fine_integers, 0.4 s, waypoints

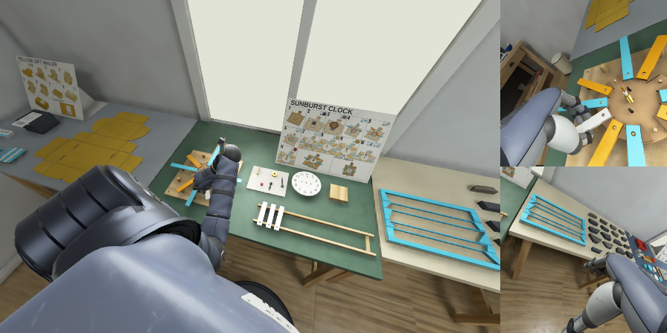R 351 -481 242, 0 0 -100, 100 0 0, 96, tips 15 -12 123, 21 106 124, 4 106 125, -13 107 122, -28 104 102. L 314 446 45, -4 3 -100, 79 -61 -5, 14, tips 15 -33 124, 24 -62 126, 6 -62 125, -10 -42 56, -22 -42 51. Base. Head 39 52. Camera 109 47 704, 48 39 -78, 63 -78 0
35115,-48115,24156,-22203,-22214,-13,9600,1500,-1211,12304,2111,10572,12421,396,10638,12530,-1254,10677,12160,-2816,10442,10219,31406,44626,4473,-27761,-13719,301,1404,1482,-3260,12394,2370,-6167,12572,639,-6161,12506,-1043,-4238,5583,-2205,-4199,5083,0,0,0,6823,8994

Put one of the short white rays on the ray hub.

35135,-48022,24178,-22222,-22279,-38,9600,1492,-1200,12307,2112,10562,12425,393,10631,12533,-1256,10666,12164,-2816,10434,10224,31419,44640,4124,-27858,-13599,423,58,1514,-3964,12232,2303,-5736,12452,603,-5849,12401,-1065,-4259,5566,-2148,-4158,5116,0,6,-2,6823,8994
